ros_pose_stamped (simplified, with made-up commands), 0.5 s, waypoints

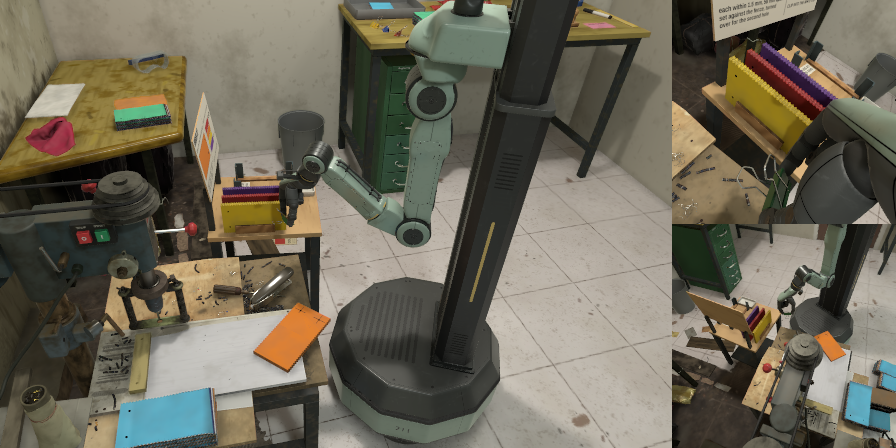R 450 0 645, 6 26 -96, 58 -79 -18, 25, tips 20 25 149, 20 85 150, 8 54 76, -13 51 67. Base. Camera 60 1142 1561, 16 -77 -62, -97 -23 3
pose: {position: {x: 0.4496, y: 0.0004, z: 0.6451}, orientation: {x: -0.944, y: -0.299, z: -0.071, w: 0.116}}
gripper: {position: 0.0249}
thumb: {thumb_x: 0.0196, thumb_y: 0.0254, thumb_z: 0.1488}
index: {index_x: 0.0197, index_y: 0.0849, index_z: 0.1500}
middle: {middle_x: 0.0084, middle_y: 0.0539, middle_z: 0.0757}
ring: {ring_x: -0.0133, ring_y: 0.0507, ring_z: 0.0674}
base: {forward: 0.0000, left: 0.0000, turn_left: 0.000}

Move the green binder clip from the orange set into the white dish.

pose: {position: {x: 0.4718, y: -0.1879, z: 0.6659}, orientation: {x: -0.951, y: -0.225, z: -0.189, w: 0.091}}
gripper: {position: 0.0094}
thumb: {thumb_x: 0.0204, thumb_y: 0.0329, thumb_z: 0.1471}
index: {index_x: 0.0207, index_y: 0.0769, index_z: 0.1487}
middle: {middle_x: 0.0085, middle_y: 0.0537, middle_z: 0.0765}
ring: {ring_x: -0.0140, ring_y: 0.0500, ring_z: 0.0680}
